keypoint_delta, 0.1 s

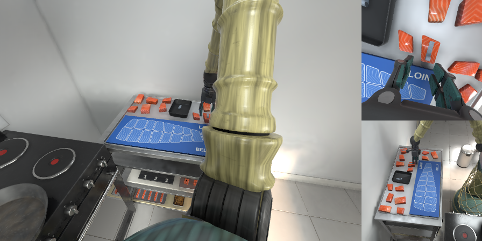R 152 535 706, 0 100 1, 98 1 -20, 50. Base. Head -59 40. Camera 625, 0 65 76, 100 0 0

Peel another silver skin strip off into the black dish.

R509508502501500497501499497 B500500500
